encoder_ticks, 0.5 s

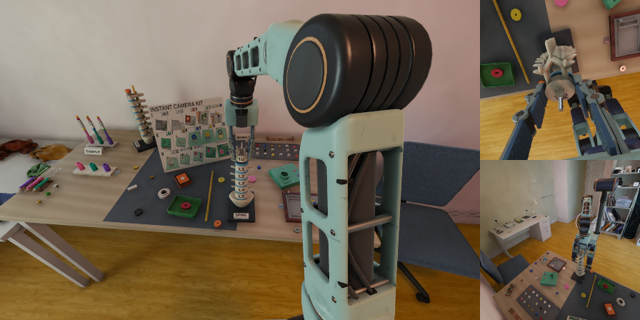R joints -10 22 5 84 -2 75 16, 524 117 309, -1 -1 -100, -3 -100 1, 42. Torso joints 441. Base. Camera 6 133 702, 77 -2 -63, -2 -100 0
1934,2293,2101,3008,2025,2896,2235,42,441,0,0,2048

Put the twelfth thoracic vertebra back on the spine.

1934,2297,2100,3025,2025,2875,2235,37,441,0,0,2048
